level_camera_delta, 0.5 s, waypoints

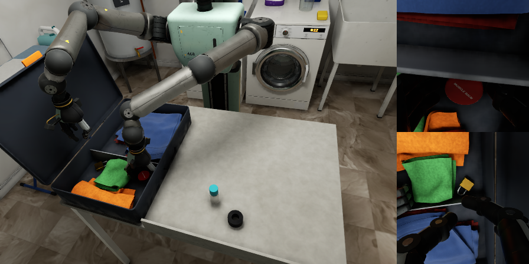R -511 617 661, -6 100 2, -93 -7 35, 52, tips 0 -16 145, 23 8 146, 0 54 146, -23 49 146. L -315 821 608, -10 99 -3, 94 8 -32, 60, tips 0 40 145, 23 -37 146, 0 -38 146, -23 -38 147. Base. Camera 853, -7 70 71, 99 10 0

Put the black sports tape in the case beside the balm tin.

R500500500500500500501t500501500i500500500m500500500r500500500 L502424498501500499499t500501500i500499500m500499500r500500500 B500500500
